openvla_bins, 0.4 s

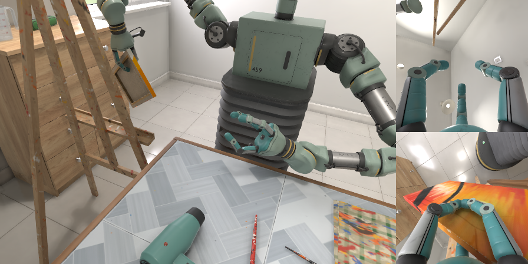R -279 -265 1048, 9 71 70, 12 69 -72, 0, tips 0 -7 146, 6 1 145, -8 5 147. L 103 -21 693, -88 -41 -25, -44 89 11, 58, tips 0 37 146, 32 -18 146, -32 -19 146. Camera 559, 5 -83 -55

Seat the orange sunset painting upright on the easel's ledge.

111 133 142 148 74 141 44 128 128 128 128 128 128 128 128 128 128 128 128 128 128 128 105 128 128 128 128 128 128 128 128 128
